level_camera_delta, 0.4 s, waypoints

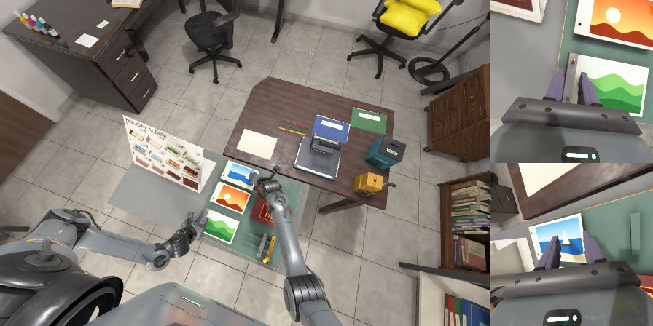R 54 910 275, -24 84 49, 83 43 -34, 44. L -207 937 73, 21 83 52, 93 0 -37, 30. Base. Camera 979, 0 93 36, 100 0 0

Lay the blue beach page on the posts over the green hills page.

R500501500 L521469542499500497540 B500500500
